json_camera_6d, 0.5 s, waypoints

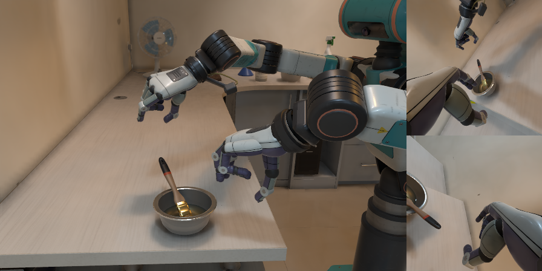R -114 -36 774, -47 75 46, -69 2 -73, 35, tips 15 10 113, 15 85 114, 6 36 87, -9 32 78, -18 32 70. L 66 83 586, -17 88 45, 78 40 -49, 60, tips 15 -10 122, 24 -85 123, 7 -85 123, -9 -32 78, -18 -32 70. Camera 418, 1 -94 -34
{"right": {"position": [-0.114, -0.036, 0.774], "rotation": [0.556, 0.656, -0.511, -0.688, 0.018, -0.725], "gripper": 0.035, "thumb": [0.015, 0.010, 0.113], "index": [0.015, 0.085, 0.114], "middle": [0.006, 0.036, 0.087], "ring": [-0.009, 0.032, 0.078], "little": [-0.018, 0.032, 0.070]}, "left": {"position": [0.066, 0.083, 0.586], "rotation": [0.607, -0.264, 0.750, 0.776, 0.401, -0.487], "gripper": 0.060, "thumb": [0.015, -0.010, 0.122], "index": [0.024, -0.085, 0.123], "middle": [0.007, -0.085, 0.123], "ring": [-0.009, -0.032, 0.078], "little": [-0.018, -0.032, 0.070]}}

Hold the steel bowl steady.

{"done": true}
